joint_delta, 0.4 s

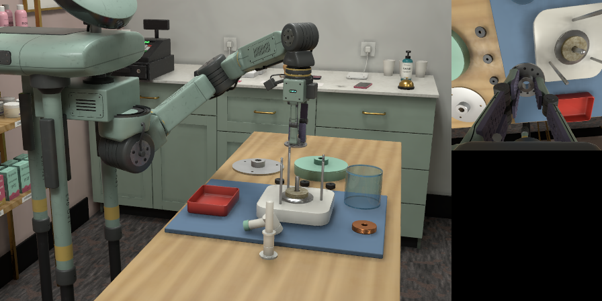R joints -64 114 65 97 61 109 143, 658 69 172, 0 0 -100, -11 -99 0, 21. Torso joints 602. Base. Camera 879 -1408 564, -25 93 -28, 96 26 0

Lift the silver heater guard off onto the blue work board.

R445426555599564435504491 B500500500
